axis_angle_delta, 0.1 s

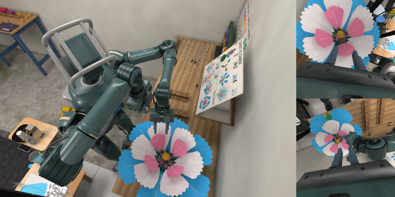R 328 -95 1320, 17 11 -98, 11 99 13, 20. L 393 -84 1118, 8 -42 -91, -98 -21 1, 44. Base. Camera 453 -434 1877, -19 56 -81, 96 28 -3

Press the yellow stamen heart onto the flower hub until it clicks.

done
